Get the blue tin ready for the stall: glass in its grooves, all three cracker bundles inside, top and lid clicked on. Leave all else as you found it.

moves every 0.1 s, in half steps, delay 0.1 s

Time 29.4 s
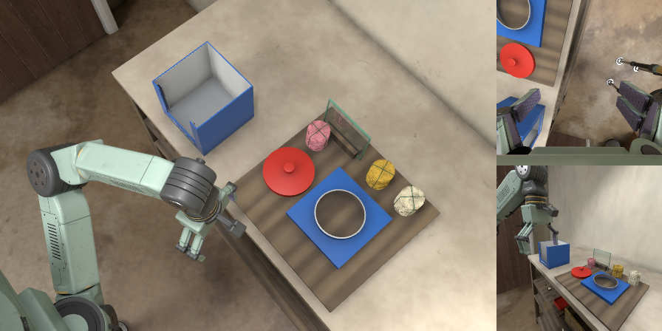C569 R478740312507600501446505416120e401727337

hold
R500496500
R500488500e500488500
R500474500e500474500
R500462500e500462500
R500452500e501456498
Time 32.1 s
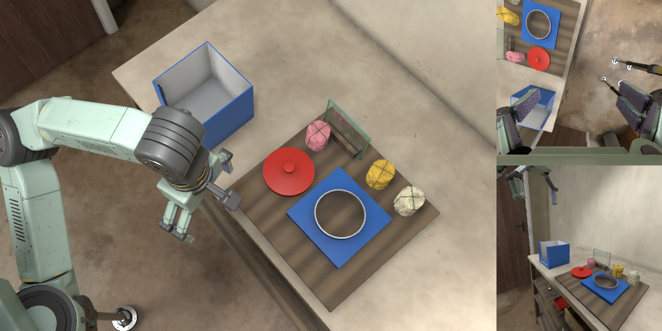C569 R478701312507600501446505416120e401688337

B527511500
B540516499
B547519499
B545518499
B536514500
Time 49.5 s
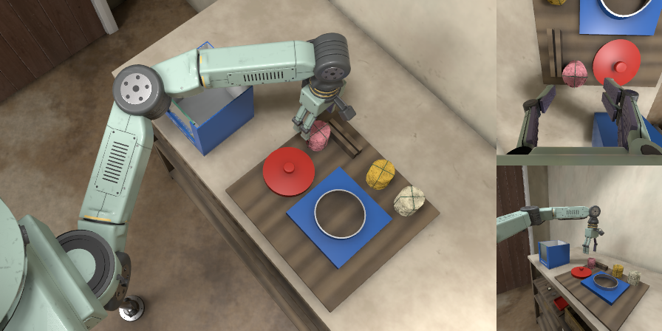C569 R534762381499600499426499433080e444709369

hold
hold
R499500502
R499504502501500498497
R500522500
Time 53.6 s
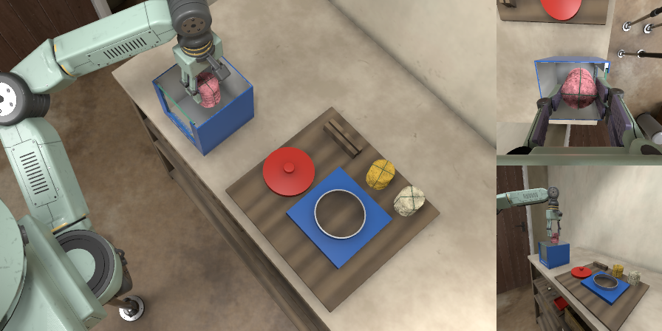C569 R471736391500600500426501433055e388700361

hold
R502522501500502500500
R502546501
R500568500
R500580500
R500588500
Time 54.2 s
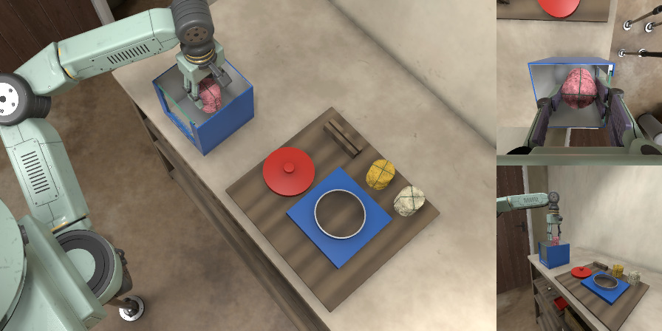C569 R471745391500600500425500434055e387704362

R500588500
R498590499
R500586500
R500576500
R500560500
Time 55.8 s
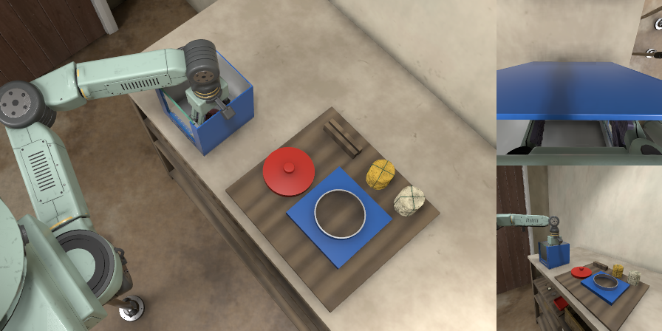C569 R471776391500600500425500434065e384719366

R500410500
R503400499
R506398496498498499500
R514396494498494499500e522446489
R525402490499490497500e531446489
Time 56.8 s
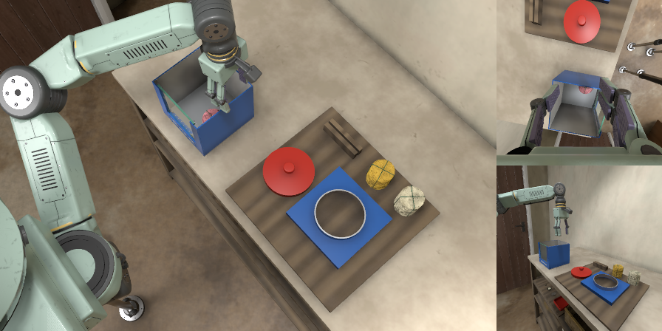C569 R488733384508600500440505420069e397697363

R595512463499466484500e553522523
R594516465499466484500e553520520
R592522466499466484503e554522518
R592526466499466484500e554522517
R590526465499466484500e558534518
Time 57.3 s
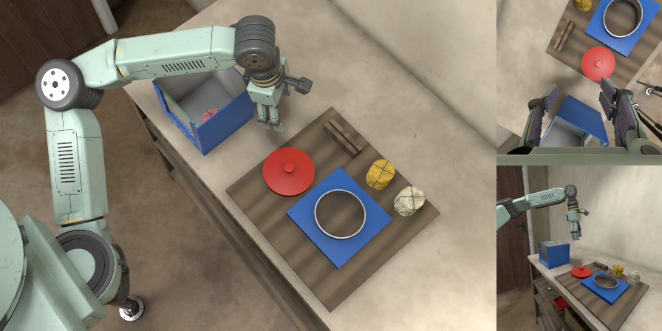C569 R513737375520598504470510405072e412702369

R589530467497466483500e558532514
R590534465498466481503e555518506
R586536468500466482500
R583536469497468483500
R585540469497468483500
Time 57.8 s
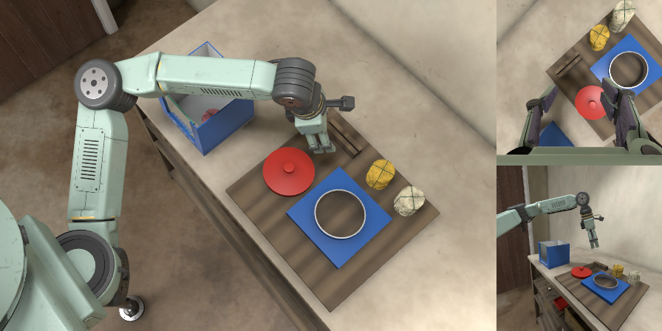C569 R534745367531594510500511401075e428707371

R585544469497468483504
R584546467496468482500
R581546469496468482500
R577546472496470487500
R569544475496472491500
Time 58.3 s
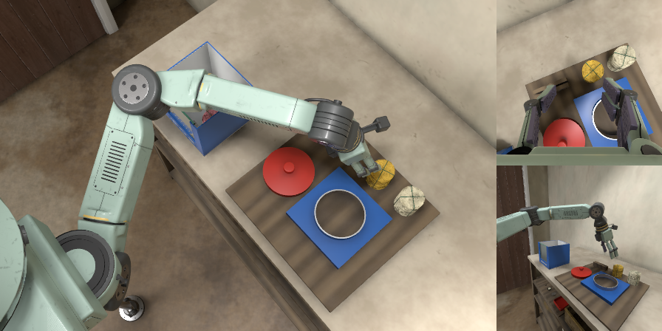C569 R557756358541590518530505405079e444709369

R550534481495480497500
R533522488495486502500
R515510497496492503500
hold
hold
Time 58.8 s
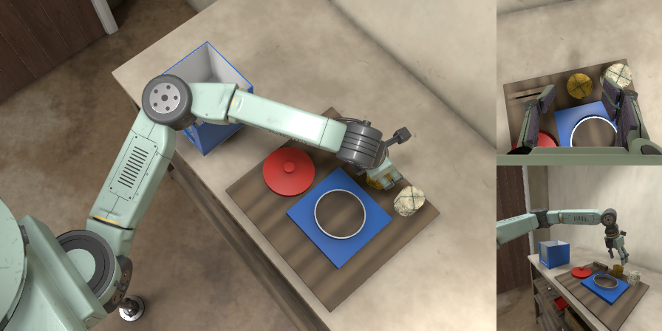C569 R569764354539590520546500411079e458712365

R500500500
R500504500500502500497
R504520500
R510540503500500500489
R512550504
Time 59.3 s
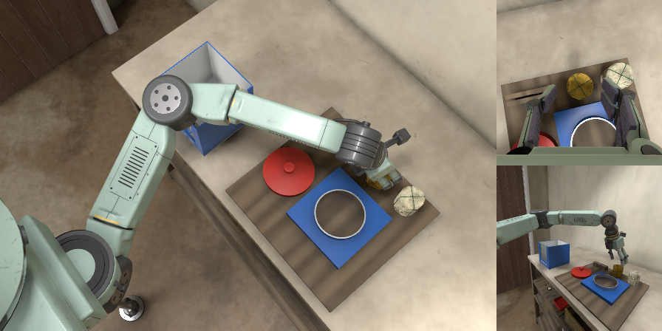C569 R569767354539590520546500411075e458713365

R510548503500500500491
R507538504
R505528503
R503516504
hold
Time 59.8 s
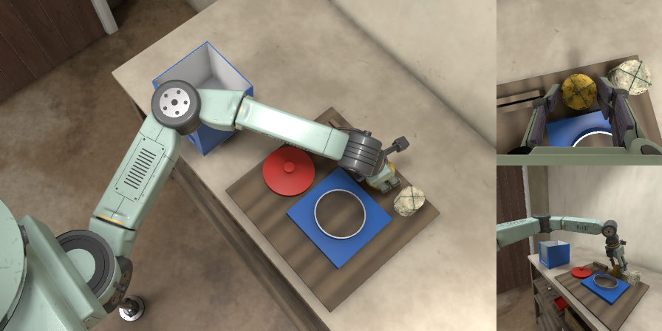C569 R572776355539590520546500411064e461718366

hold
R500498500500500500487
hold
hold
hold
hold
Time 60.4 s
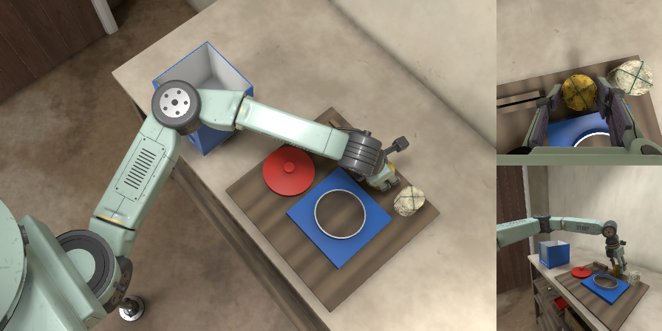C569 R572777355539590520546500411056e461719366

hold
R500498500500500500495
R500484500
R495466502
R472454515500498500500
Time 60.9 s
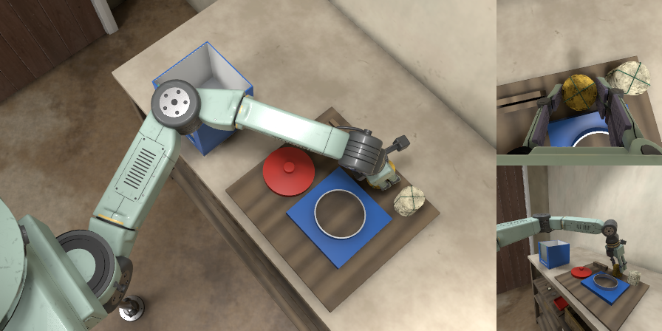C569 R572776355539590520546500411055e461718366

R446448526500496500500
R429446538500494500500
R420446542499494502500
R417446543499494502500
R416446542499494502500
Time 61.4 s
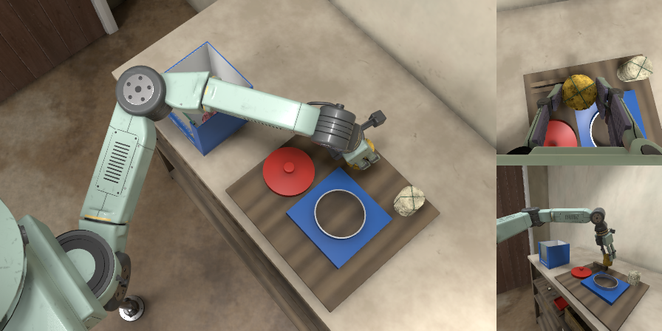C569 R557762362538590522549500413055e446711369

R412444545500492500500
R414444546500492500500e417484505
R415448544499494502500e424508508
R413450543499494502500e428520508
R411454547499492502500e425512502
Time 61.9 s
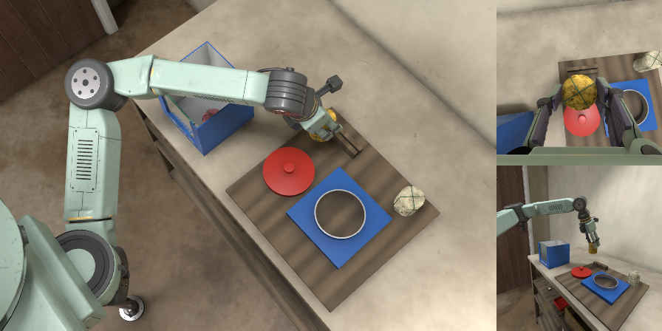C569 R532746375537590524555500416055e423707371

R411456547499492502500
R408460548499492502500
R406464548500492500500
R407470549500494500500
R404476552499492502500
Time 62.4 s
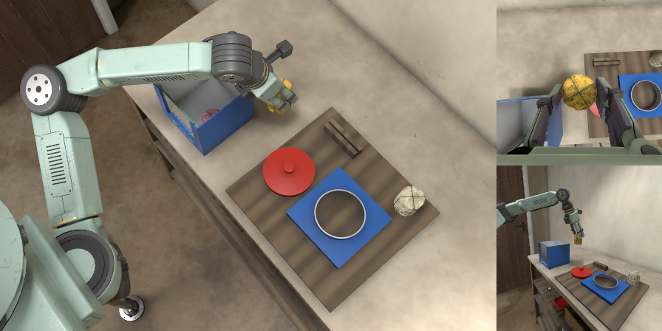C569 R510736386535590526560500420055e402708369

R402486551499492502500
R403496549502492501500
R408506548500492500500
R416516545499494502500
R436520533499496502500
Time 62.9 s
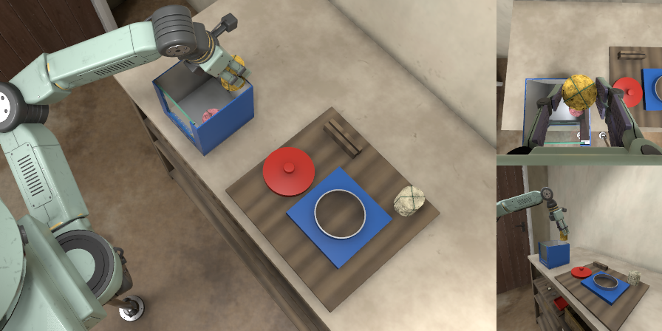C569 R482734400534590529566500425055e382712363

R455518522502496501500
R479510510
hold
R500500500
hold
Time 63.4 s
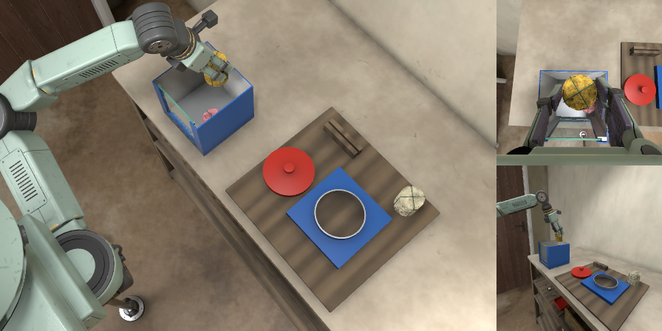C569 R475737404532590530567500426055e375716360

R500502500
R502520501498498499500
R503544504497498501500
R504566505e495538506
R504580505
R504588505
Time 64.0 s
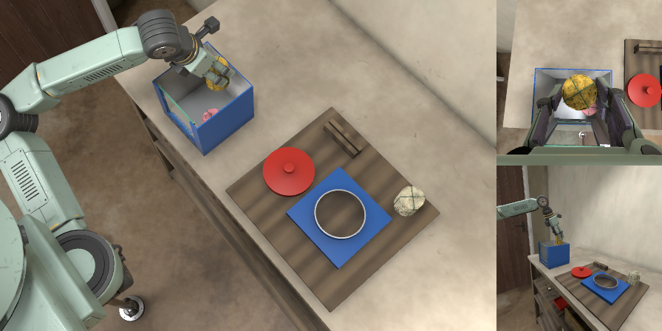C569 R475745405532590529568500427055e374720361

R503588504
R504590502
R505586503
R505576503
R503560504
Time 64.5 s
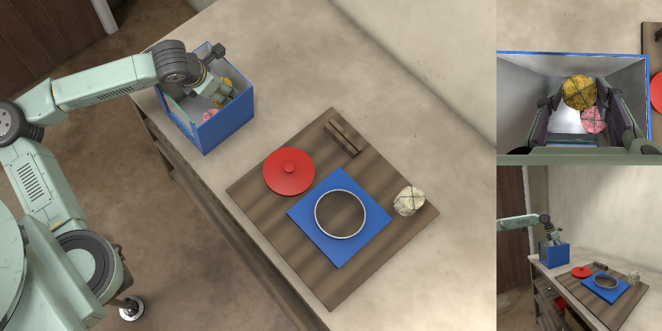C569 R476766406532590529568500427055e372732362

R501540503
R500520500500500500510
R500510500
R500502500
R500500500
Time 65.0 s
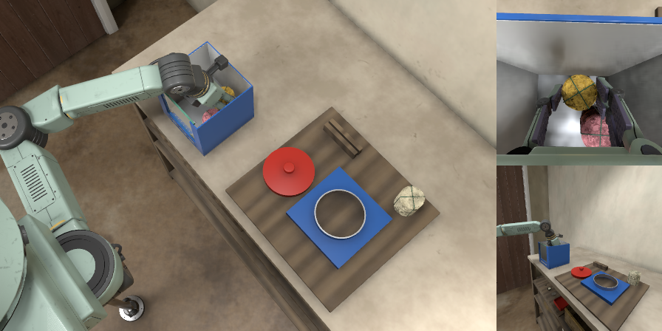C569 R477779406532590529568500427058e372737362

hold
hold
R498478499
R496452498
R496424495
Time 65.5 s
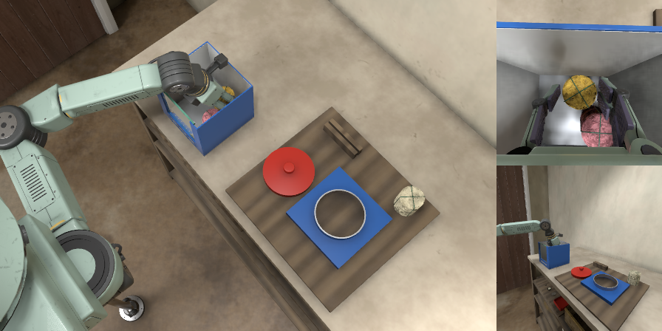C569 R476776406532590529568500427065e372736362

R496406495
R498400495
R502396492
R515398483
R532406473501498498500
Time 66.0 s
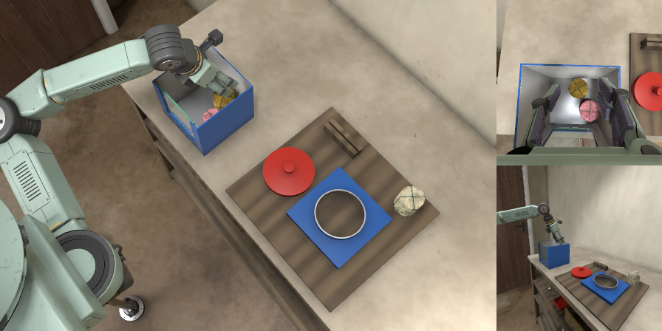C569 R476750404532590529568500427065e373724361

R555436463508494497500
R576462451517492493503e546464515
R588486446522492487500e544476516
R592498448525494481504
R590506447523496478500
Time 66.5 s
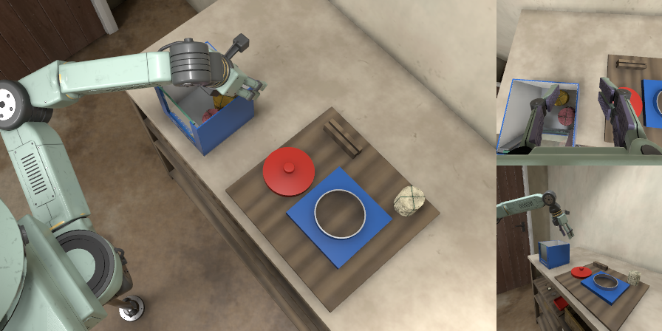C569 R492738394535585540572504430068e384712364

R591510445517500475500
R592514444510504476500
R592516444503506477503
R593520442497508479500
R590522443495508479500
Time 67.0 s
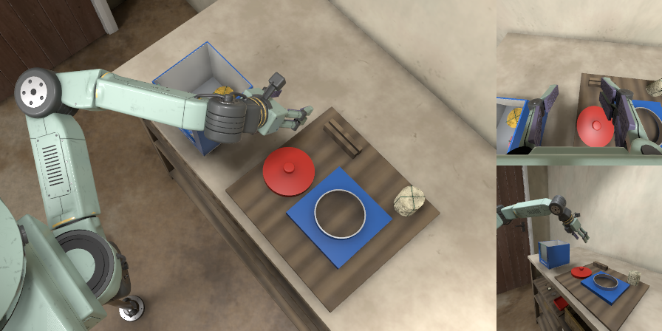C569 R519741378552569550572496430072e398711369

R589524444493508483500
R589524444491508487500
R586526445489508490500
R590530443488508494504
R589530444487504498500
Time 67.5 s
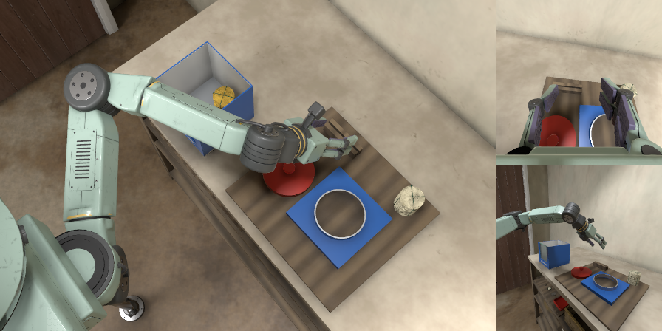C569 R542747363564565541566482427072e419716374

R586532445487502504505
R584532446487498512500
R585534447488494519500
R584534446489490526500
R581532447490490529503
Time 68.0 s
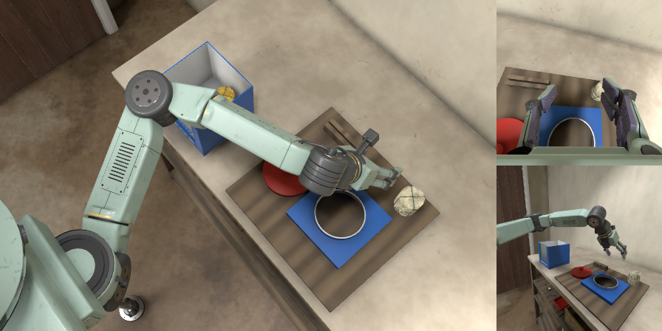C569 R566756349555576534569481430077e448718370

R577530450493488530500
R573530454495486531500
R555522463498488526500
R535514475499490520500
R516506490501494512500
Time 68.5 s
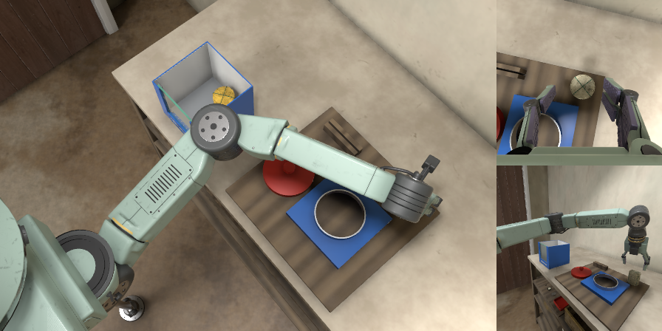C569 R584763337530589534580497439080e481717352

hold
hold
hold
R503520504500500500497
R506540505500500500488
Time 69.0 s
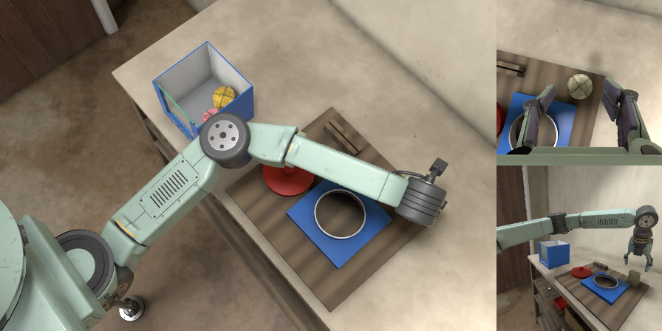C569 R585764336526590535581500441080e486717347

R507552508
R507548508501500498487
R505538507
R503530504
R501516503
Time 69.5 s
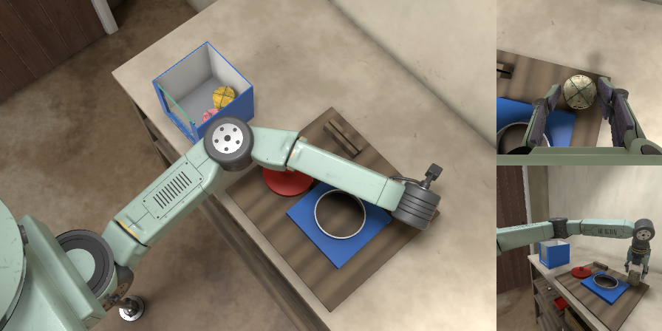C569 R587775338526590536581500441063e486723348

hold
hold
R500500500500500500487
hold
hold
hold
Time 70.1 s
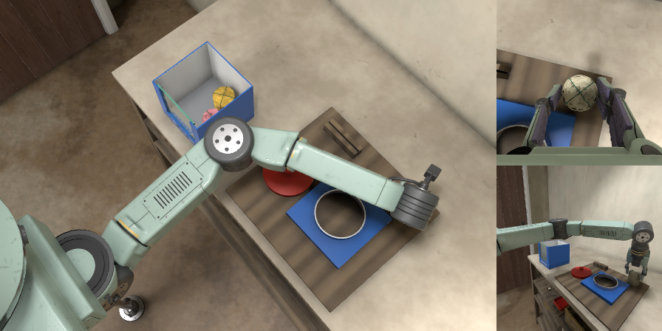C569 R587777338526590536581500441056e486724348

R500496500
R500482500
R495468502
R473458513500492500500
R447456529500482500500
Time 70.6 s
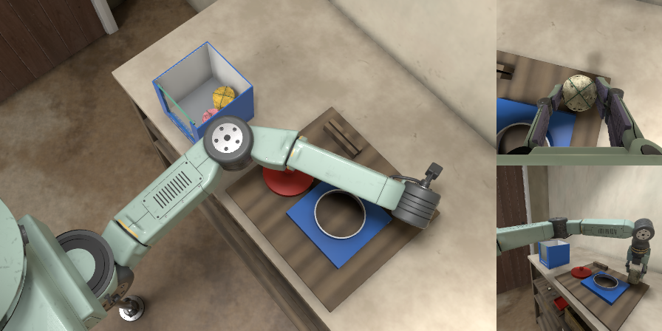C569 R587775338526590536581500441054e486722348

R427456541500474500500
R416456547499472502500
R411456547499470502500
R410454548499468502500
R410456548499468502500
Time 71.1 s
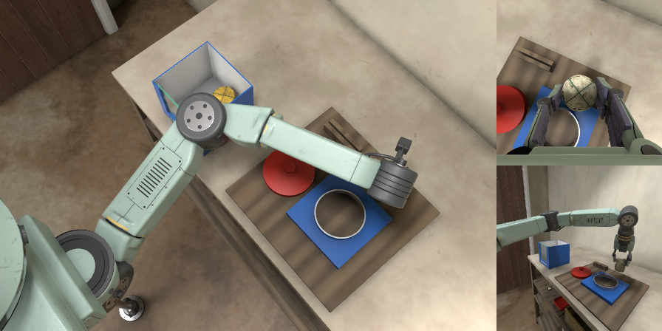C569 R570763347520590540590499457054e473714357

R413458548499470502500
R410456548501470503500
R410456548499468502500
R410454548499468502500
R410456548499470502500
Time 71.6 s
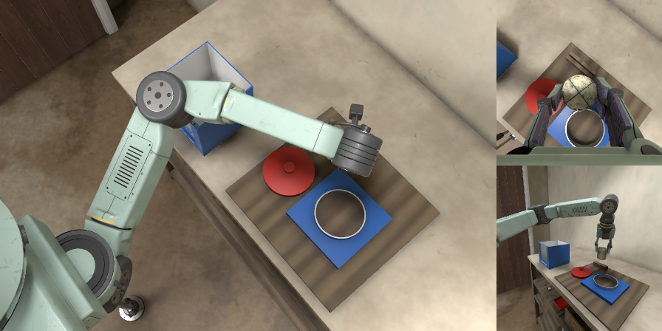C569 R544750361507590544599499487054e455706364

R408458548501468503500
R408460548499468502500
R409462550499468502500
R407466549499468502500e434490507
R406470548499468502500
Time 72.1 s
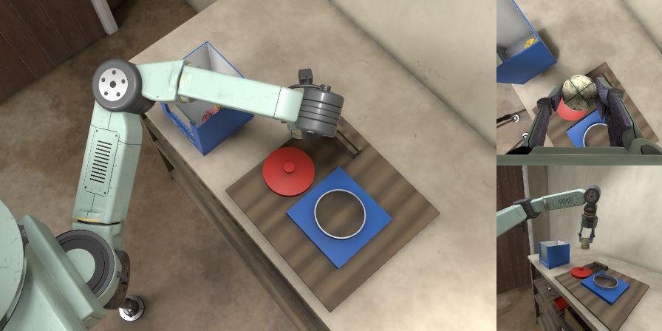C569 R520739374494590544599499515054e437700367

R407474551501468503500
R404478552501468503500
R402482551500468500500
R402488551500466500500
R405494550499466502500
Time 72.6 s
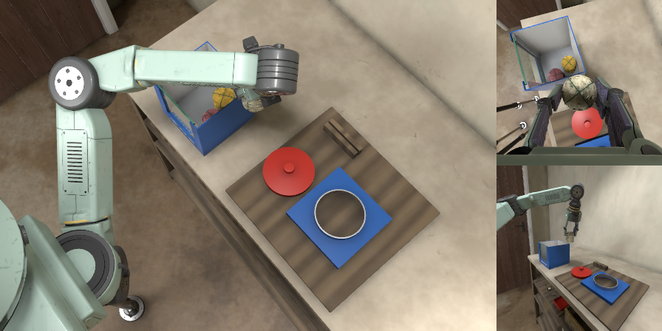C569 R494733387482590540590499543054e418698367

R405502550499468502500
R406508548500468500500
R411514547502470501500
R419518544502474501500
R438518533499480502500e458496485
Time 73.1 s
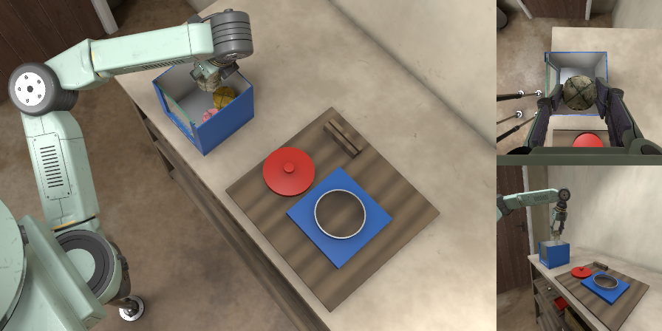C569 R472733398472590533576499565054e400699365

R460514520499486502500e474480480
R479506510e488480485
hold
hold
hold
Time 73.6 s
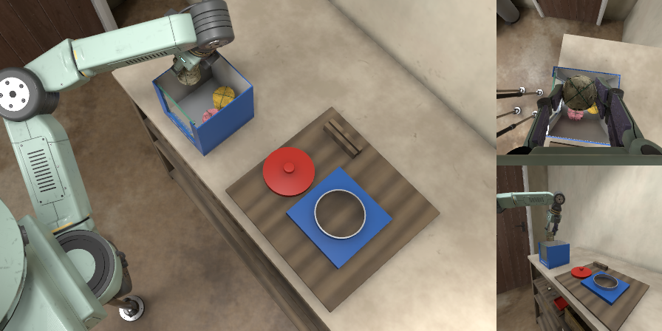C569 R459736405467590529566500575054e394696361

hold
R502522501501500498500
R501546503
R498568504
R495580504
R494586504
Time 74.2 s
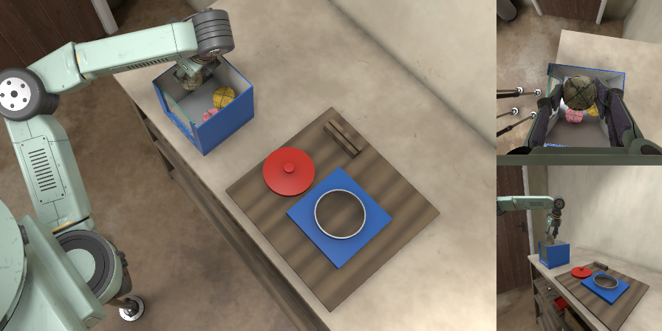C569 R459745405467590529566499575054e393700363

R495590504
R496590503
R496588503
R496576503
R496562503
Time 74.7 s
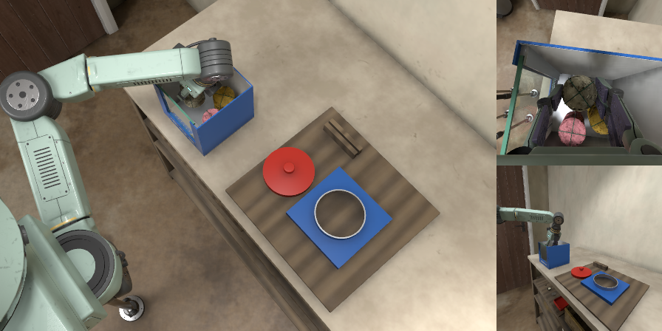C569 R458769406467590529566500575054e391710366

R497540501
R498522499500500500510
R500508500
hold
hold
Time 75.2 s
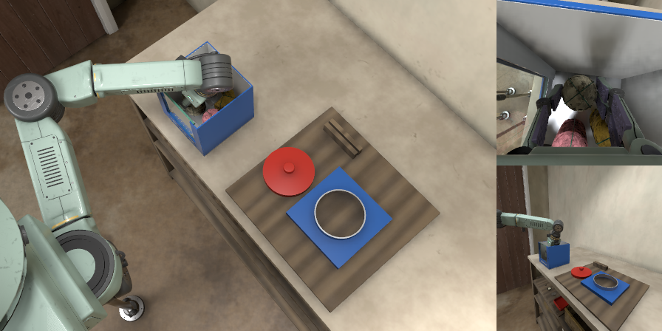C569 R457779407467590529566500575056e390715368

hold
hold
R500478500
R501454498e500484496
R504426497e502472492
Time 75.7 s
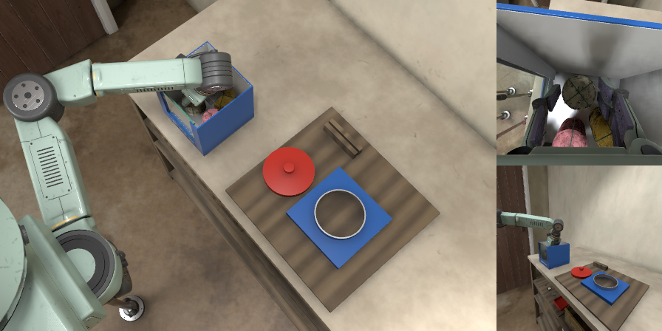C569 R458775407467590529566499575064e390714367

R507412495
R512400490500502500500
R520402483502508501497
R537420467504518500500
R554442451506528501496
